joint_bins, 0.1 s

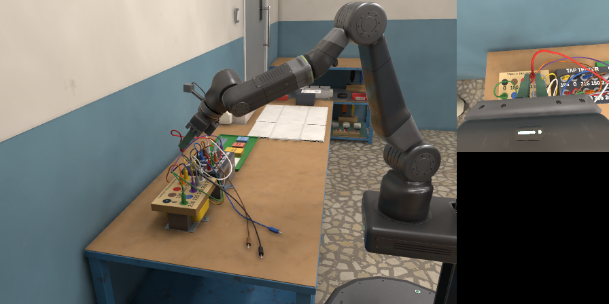R joints -24 34 77 -27 35 41, 707 160 229, 63 0 -78, 1 -100 1, 11. Torso joints 322. Base. Camera 294 1139 628, 25 -89 -38, -96 -26 -3

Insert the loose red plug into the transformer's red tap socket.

126 134 129 120 123 139 0 128 128 128 128
